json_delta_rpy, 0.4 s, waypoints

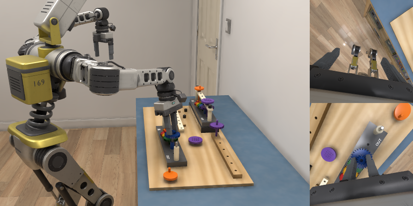R 231 -504 110, 2 -18 -98, -99 -11 0, 25. L 387 116 290, 0 0 -100, 0 -100 0, 110. Base. Camera -598 -1260 610, 66 67 -33, 71 -70 -1

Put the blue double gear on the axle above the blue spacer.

{"right": {"position": {"x": 0.4, "y": 0.4, "z": -19.0}, "grip": 0.00}}
